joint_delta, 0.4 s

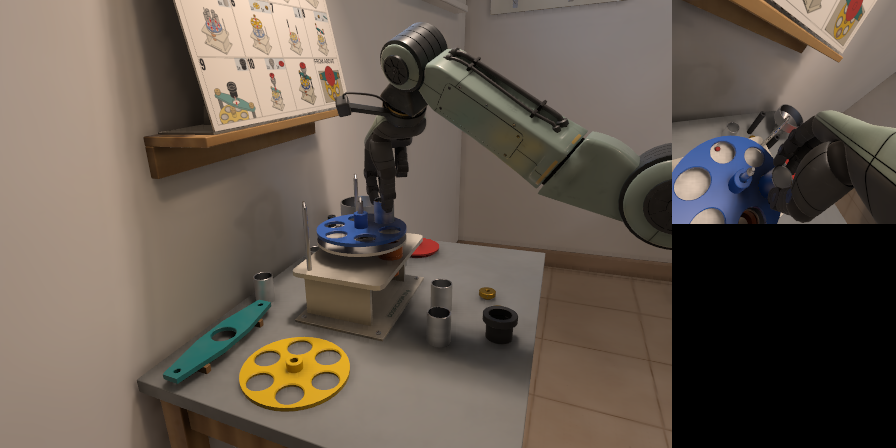R joints 25 16 107 -29 -96 40, 544 -312 184, 0 -2 -100, 26 -97 2, 27, tips 19 33 148, 31 79 150, 8 80 150, -14 51 67. Torso joints 657. Camera 500 439 397, 17 -93 -32, -99 -15 -6

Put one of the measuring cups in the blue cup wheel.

R500495494501510506485t502515496i499491497m500493498r500500500
